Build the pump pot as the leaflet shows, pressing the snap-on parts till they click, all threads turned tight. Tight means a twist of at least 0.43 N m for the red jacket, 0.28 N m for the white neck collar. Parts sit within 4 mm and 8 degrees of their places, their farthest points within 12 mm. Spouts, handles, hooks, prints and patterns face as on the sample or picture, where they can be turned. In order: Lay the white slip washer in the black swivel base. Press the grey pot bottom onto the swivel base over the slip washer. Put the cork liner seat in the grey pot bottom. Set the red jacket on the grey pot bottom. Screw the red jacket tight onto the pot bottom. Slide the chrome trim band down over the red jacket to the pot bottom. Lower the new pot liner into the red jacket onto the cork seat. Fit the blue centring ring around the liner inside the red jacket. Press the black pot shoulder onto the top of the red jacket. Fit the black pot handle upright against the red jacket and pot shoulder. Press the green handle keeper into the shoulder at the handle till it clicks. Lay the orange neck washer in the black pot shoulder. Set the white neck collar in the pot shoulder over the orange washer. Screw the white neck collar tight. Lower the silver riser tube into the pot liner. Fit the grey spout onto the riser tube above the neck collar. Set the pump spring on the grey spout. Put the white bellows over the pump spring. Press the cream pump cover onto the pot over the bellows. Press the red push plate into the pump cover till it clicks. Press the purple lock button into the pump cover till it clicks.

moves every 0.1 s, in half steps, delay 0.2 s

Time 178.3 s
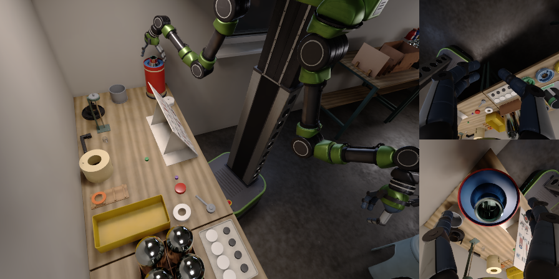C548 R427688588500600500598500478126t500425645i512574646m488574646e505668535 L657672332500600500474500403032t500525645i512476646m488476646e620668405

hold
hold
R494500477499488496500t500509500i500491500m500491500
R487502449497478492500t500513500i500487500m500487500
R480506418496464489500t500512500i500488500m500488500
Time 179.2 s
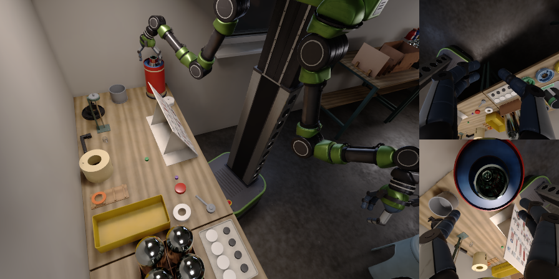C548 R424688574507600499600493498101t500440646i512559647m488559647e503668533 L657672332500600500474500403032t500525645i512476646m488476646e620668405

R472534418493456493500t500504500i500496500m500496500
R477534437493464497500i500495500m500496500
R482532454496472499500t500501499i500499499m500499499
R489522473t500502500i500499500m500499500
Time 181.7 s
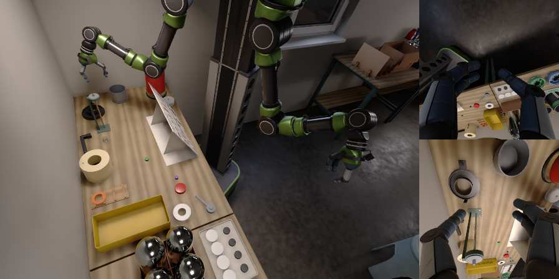C548 R354698531514599501583488555084t500449646i512550647m488550647e443668525 L638672371500600500497500400032t500525645i512476646m488476646e588668432

hold
hold
hold
hold
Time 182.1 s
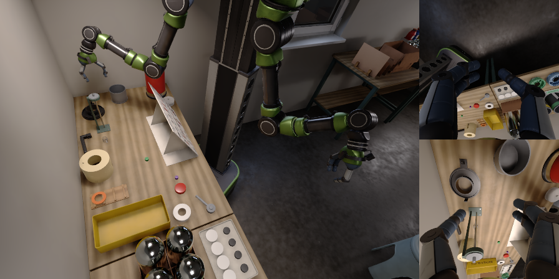C548 R355696530513599501583488555084t500449646i512550647m488550647e441668525 L640673371500600500497500400032t500525645i512476646m488476646e587668433

hold
hold
hold
R490524493498488502500
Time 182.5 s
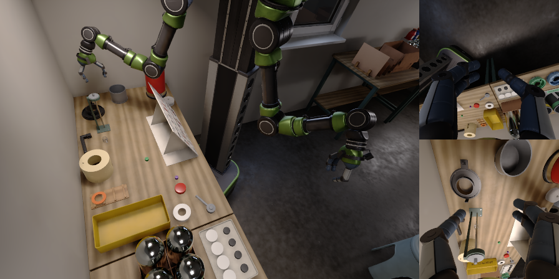C548 R354697530514599501583488555084t500449646i512550647m488550647e441668525 L639672371500600500497500400032t500525645i512476646m488476646e587668433

R475556486496474504500
R459590477496458506500
R450608472495448508500
R448618468495440510500
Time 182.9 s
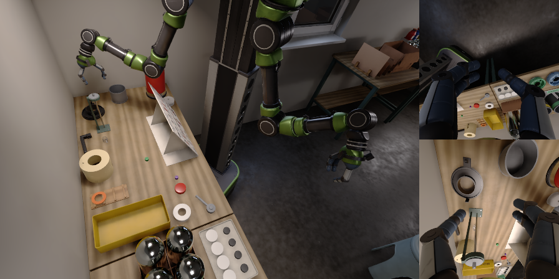C548 R352702529513599501578489562084t500449646i512550647m488550647e440668525 L640673371500600500497500400032t500525645i512476646m488476646e587668433

R450622468493438512500
R458618469493440514500
R466608474493446514500
R477588480495454514500
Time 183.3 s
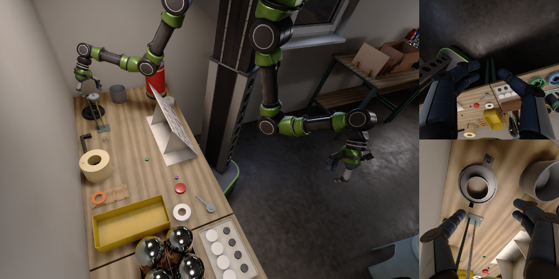C548 R343722524508600502553495584084t500449646i512550647m488550647e435665525 L639672371500600500497500400032t500525645i512476646m488476646e587668433

R485564487497464512500
R492538493497476508500
hold
R500506500
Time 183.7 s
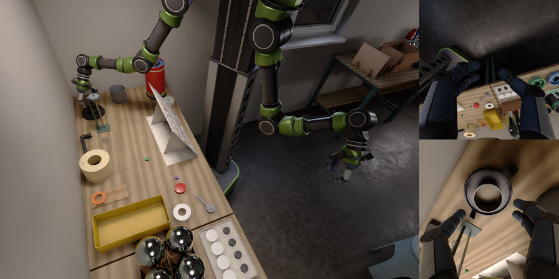C548 R339736520501600500531500595084t500449646i512550647m488550647e428662525 L639672371500600500497500400032t500525645i512476646m488476646e587668433

hold
hold
hold
R500520502
R500544502
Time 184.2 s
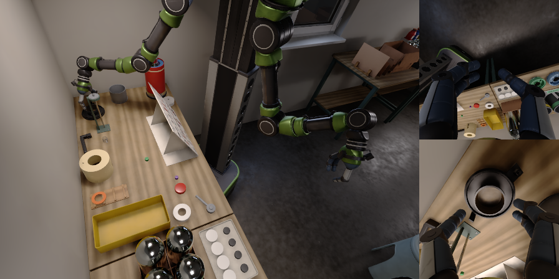C548 R338738520500600500527501596084t500449646i512550647m488550647e426661526 L639672371500600500497500400032t500525645i512476646m488476646e587668433

R500560502
R500564502
R500556502
R502546502502500500500
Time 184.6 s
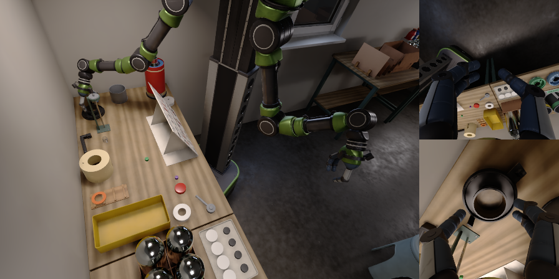C548 R338743520500600500527500596084t500449646i512550647m488550647e424660526 L639672371500600500497500400032t500525645i512476646m488476646e587668433

R502528502
hold
hold
hold
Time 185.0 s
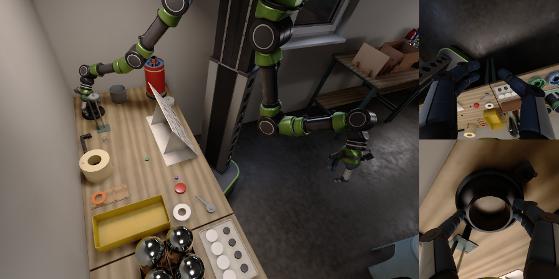C548 R338751520500600500527500596084t500449646i512550647m488550647e419656526 L639672371500600500497500400032t500525645i512476646m488476646e587668433

hold
Rt500505500i500495500m500495500
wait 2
Rt500505500i500495500m500495500
Rt500505500i500495500m500495500
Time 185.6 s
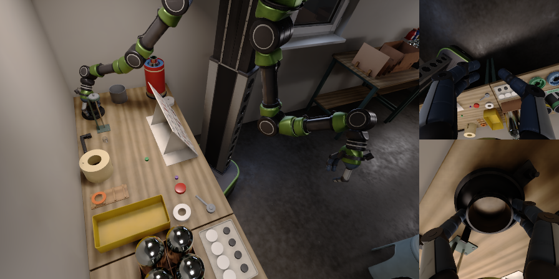C548 R338752520500600500527500596076t500453646i512546647m488546647e419656526 L639672371500600500497500400032t500525645i512476646m488476646e587668433

Rt500505500i500495500m500495500
Rt500505500i500495500m500495500
Rt500505500
Rt500518497i500486498m500487498
Rt500530493i500477496m500477496
R500492502t500534491i500474495m500474495
R500480502t500534490i500472494m500472494
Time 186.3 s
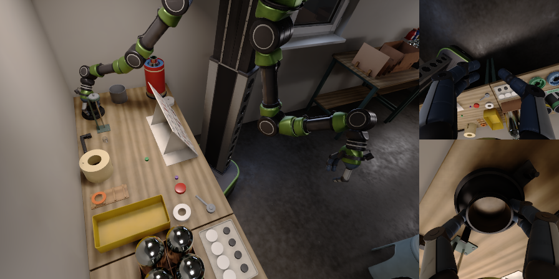C548 R338752520500600500527500596066t500458646i512541647m488541647e419656526 L639672371500600500497500400032t500525645i512476646m488476646e587668433

R500476502i500471494
hold
R502490500m500471494
hold
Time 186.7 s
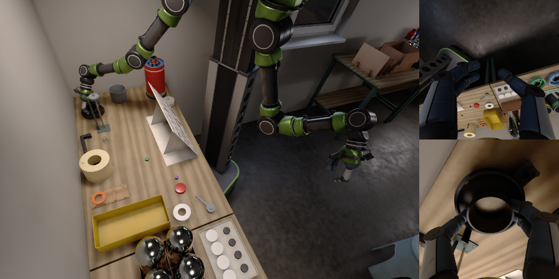C548 R338751520500600500527500596064t500460645i512541646m488541646e420657526 L639672371500600500497500400032t500525645i512476646m488476646e587668433

hold
hold
R502496502
R502488502e502492500 L502492502e500492500
R502474502e500476500 L502476502e500476500
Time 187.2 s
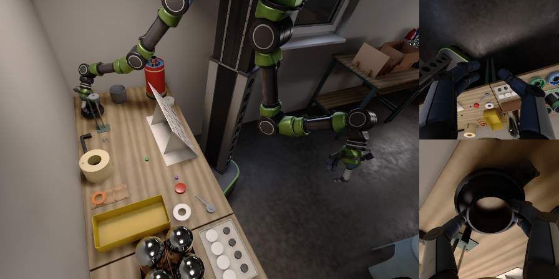C548 R338749520500600500527500596063t500460645i512541646m488541646e421658526 L639672371500600500497500400032t500525645i512476646m488476646e587668433

R502456502e500460500 L502458502e500460500
R502440502e504452500 L502442500e504448496
R502434500e506450498 L502436500e504444496
R500434500e504448500 L502436500e504444496
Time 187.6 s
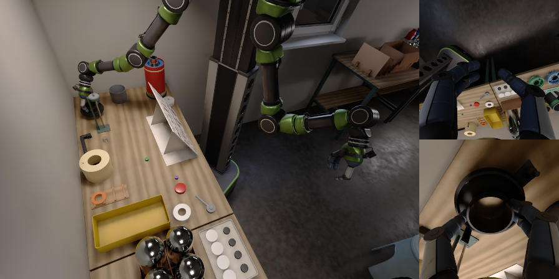C548 R338746520500600500527500596063t500460645i512541646m488541646e421655526 L639669371500600500497500400032t500525645i512476646m488476646e587665433

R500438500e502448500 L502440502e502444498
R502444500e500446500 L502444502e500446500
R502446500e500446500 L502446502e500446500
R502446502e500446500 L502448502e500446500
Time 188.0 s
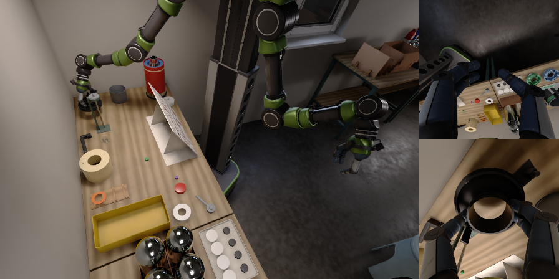C548 R338734520500600500527500596063t500460645i512541646m488541646e422647526 L639658371500600500497500400032t500525645i512476646m488476646e588656432

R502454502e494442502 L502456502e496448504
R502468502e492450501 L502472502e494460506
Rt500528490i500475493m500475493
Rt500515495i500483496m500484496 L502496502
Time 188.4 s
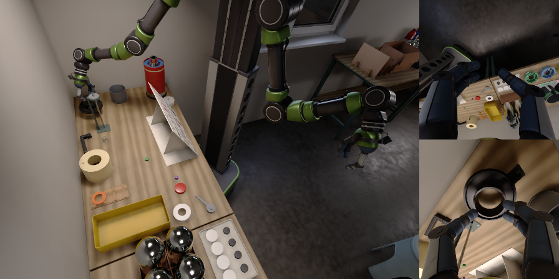C548 R338726520500600500527500596024t500482640i512523644m488523644e422638526 L639649371500600500497500400032t500525645i512476646m488476646e588647433

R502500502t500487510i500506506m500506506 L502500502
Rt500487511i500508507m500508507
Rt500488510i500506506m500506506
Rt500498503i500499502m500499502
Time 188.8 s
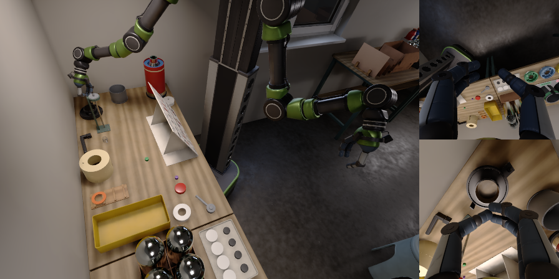C548 R338725520500600500527500596001t500492640i512510643m488511643e421634526 L639649371500600500497500400032t500525645i512476646m488476646e587644433

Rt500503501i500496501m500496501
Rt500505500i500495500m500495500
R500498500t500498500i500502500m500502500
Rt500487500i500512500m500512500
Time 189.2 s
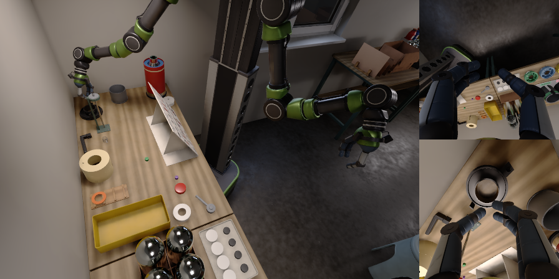C548 R338725520500600500527500596011t500486646i512513647m488514647e421634526 L639649371500600500497500400032t500525645i512476646m488476646e587644433

Rt500478500i500521500m500521500
Rt500473500i500527500m500526500
Rt500472500i500529500m500528500
Rm500521499
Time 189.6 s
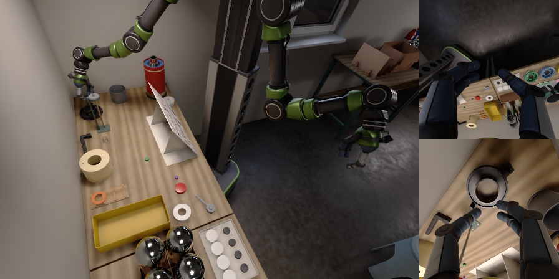C548 R338725520500600500527500596027t500477646i512521647m488521647e421634526 L639649371500600500497500400032t500525645i512476646m488476646e587644433

Ri500513499
hold
Rm500502500
hold
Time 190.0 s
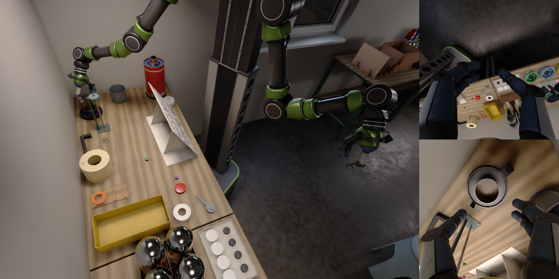C548 R338725520500600500527500596080t500451646i512548647m488548647e421634526 L639649371500600500497500400032t500525645i512476646m488476646e587644433

hold
R490498499500504500500
R480498499498508500500
R480498499
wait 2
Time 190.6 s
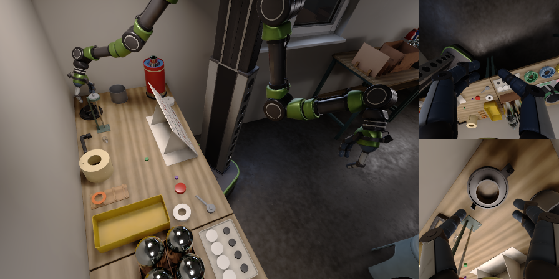C548 R337725520500600500529500596083t500449646i512550646m488550647e419632526 L639649371500600500497500400032t500525645i512476646m488476646e587644433

hold
hold
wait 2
R502508500e504514498 L500508502e502510498
R502522500e504528498 L500522502e502524498
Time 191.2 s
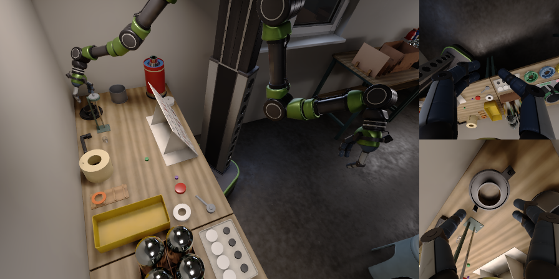C548 R335725520500600500531500595083t500449646i512550646m488550647e417631527 L639649371500600500497500400032t500525645i512476646m488476646e587644433

R502538502e502544498 L502540502e500542500
R500554502e496548500 L502554500e498552502
R500564502e492550501 L502564500e496558504
R500564502e492552499 L502566502e496558504
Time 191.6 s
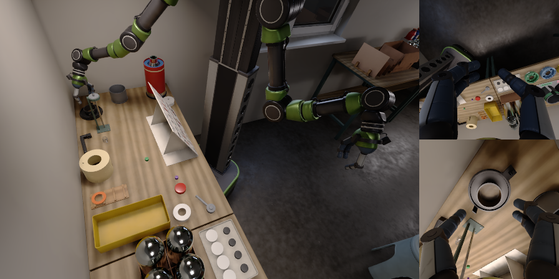C548 R335727519500600500531500595083t500449646i512550646m488550647e417634526 L639651371500600500497500400032t500525645i512476646m488476646e587647433

R500560502e496554500 L502562502e498558502
R502558502e500556500 L502558502e500558502
R502554500e502558498 L504556502e500556500
R502552500e502558498 L502554502e500556500
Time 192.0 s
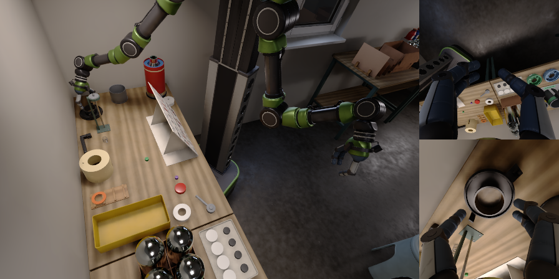C548 R335739520500600500531500595083t500449646i512550646m488550647e416643527 L639663371500600500497500400032t500525645i512476646m488476646e586657434

R502552500e502558498 L502552500e502554498
R502544502e508562499 L502544500e504554496
R500530502e510552499 L502530500e506542494
R500514502e508532499
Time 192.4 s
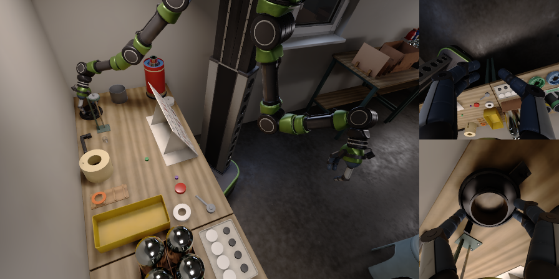C548 R335748520500600500531500595083t500449646i512550646m488550647e416652527 L639672371500600500497500400032t500525645i512476646m488476646e586666434

Re504512498
hold
hold
R502500500t500503500i500495500m500496500
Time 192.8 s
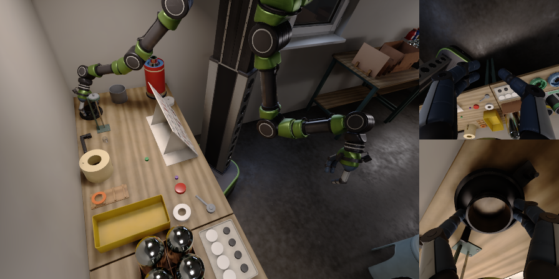C548 R335752520500600500531500595083t500449646i512550646m488550647e417659526 L639675371500600500497500400032t500525645i512476646m488476646e587671433

Rt500504500m500495500
Ri500495500m500495500
Rt500504500i500495500m500495500
Rt500504500i500495500m500495500
Rt500504500i500495500m500495500
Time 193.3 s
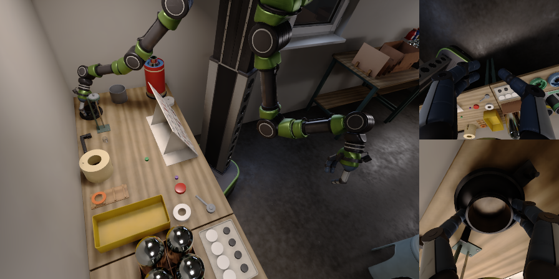C548 R335752520500600500531500595076t500453646i512546646m488545647e417659526 L639675371500600500497500400032t500525645i512476646m488476646e587671433

Rt500504500i500495500m500495500
Rt500505500i500495500m500495500
Rt500506499
Rt500519497i500486499m500486499
Rt500530493i500477496m500477496
Rt500533491i500474495m500474495
Rt500534490i500472494m500472494
Ri500471494m500471494
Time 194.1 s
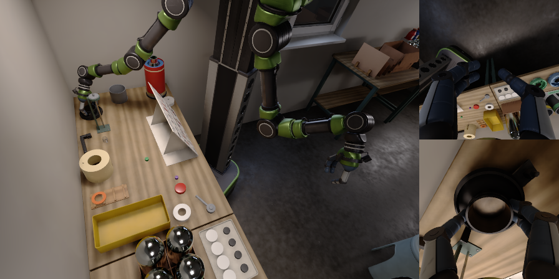C548 R335752519500600500531500595064t500459645i512540647m488540647e417659526 L639676371500600500497500400032t500525645i512476646m488476646e587671433

Rt500533491
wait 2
R502488502
R502478502
R502478502
hold
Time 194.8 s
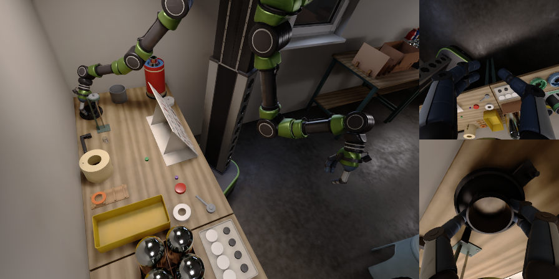C548 R335752520500600500531500595063t500460645i512540647m488540647e418659526 L639676371500600500497500400032t500525645i512476646m488476646e587671433

R500492500
hold
hold
R500494500 L502496502
